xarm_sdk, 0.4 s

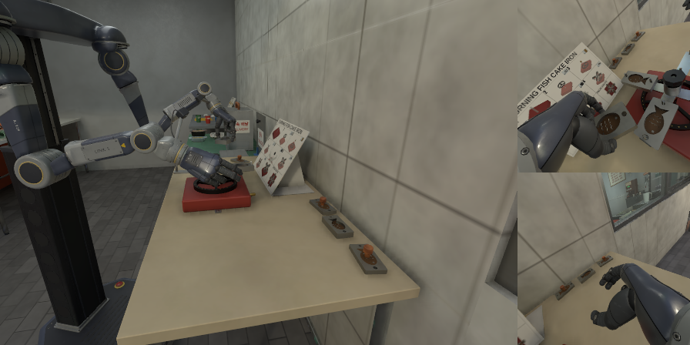R 618 -66 200, 46 68 -58, 82 -57 -1, 51, tips 15 14 124, 24 79 125, 6 80 125, -10 41 66, -21 39 60. L 469 370 206, -1 -13 -99, -99 13 -1, 34, tips 15 -13 124, 16 -78 125, 7 -45 63, -10 -42 56, -22 -42 51. Base. Camera 829 -748 443, -17 93 -33, 98 18 0
right.set_servo_cartesian([618.4, -66.4, 199.9, -179.1, -54.9, 54.6])
right.set_gripper_position(448)
right.move_thumb(14.9, 13.8, 124.5)
right.move_index(23.8, 79.3, 125.4)
right.move_middle(6.2, 79.5, 125.4)
right.move_ring(-9.8, 40.5, 66.2)
right.move_little(-21.0, 39.4, 59.7)
left.set_servo_cartesian([469.4, 369.9, 206.3, -179.5, -7.3, -97.3])
left.set_gripper_position(297)
left.move_thumb(14.8, -12.7, 124.2)
left.move_index(15.9, -78.0, 125.4)
left.move_middle(6.7, -44.6, 62.8)
left.move_ring(-10.1, -42.0, 56.1)
left.move_little(-21.9, -42.2, 50.7)
base.move(0.0, 0.0, 0.0)

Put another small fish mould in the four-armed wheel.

right.set_servo_cartesian([618.2, -66.5, 200.1, -179.2, -54.9, 54.7])
right.set_gripper_position(446)
right.move_thumb(15.0, 13.4, 124.7)
right.move_index(23.8, 79.1, 125.4)
right.move_middle(6.2, 79.1, 125.5)
right.move_ring(-9.8, 40.5, 66.3)
right.move_little(-20.7, 39.5, 59.8)
left.set_servo_cartesian([461.4, 299.8, 239.0, -179.7, -7.8, -114.5])
left.set_gripper_position(162)
left.move_thumb(16.2, -32.2, 121.4)
left.move_index(17.3, -60.0, 122.3)
left.move_ring(-10.5, -41.5, 56.8)
left.move_little(-21.6, -42.2, 50.6)
base.move(-0.1, 0.1, 0.0)
